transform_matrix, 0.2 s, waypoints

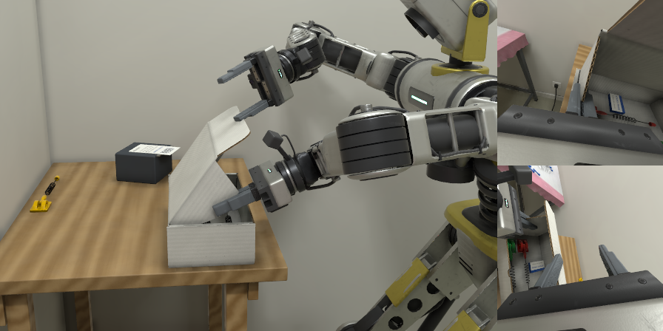R 463 -47 280, 79 51 -34, 39 0 92, 69. L 498 85 108, 91 2 -40, 3 -100 2, 2. Base. Camera 562 1063 485, -11 -95 -29, -99 11 1
right matrix: -0.470 0.394 0.790 0.463 0.860 0.003 0.510 -0.047 0.198 0.919 -0.340 0.280; gripper: 0.069
left matrix: 0.403 0.033 0.914 0.498 0.029 -0.999 0.023 0.085 0.915 0.017 -0.404 0.108; gripper: 0.002
base: 0.000 0.000 0.000

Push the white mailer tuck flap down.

right matrix: -0.446 0.479 0.756 0.463 0.863 0.004 0.506 -0.046 0.239 0.878 -0.415 0.261; gripper: 0.070
left matrix: 0.414 0.034 0.910 0.498 0.031 -0.999 0.023 0.085 0.910 0.018 -0.414 0.109; gripper: 0.003
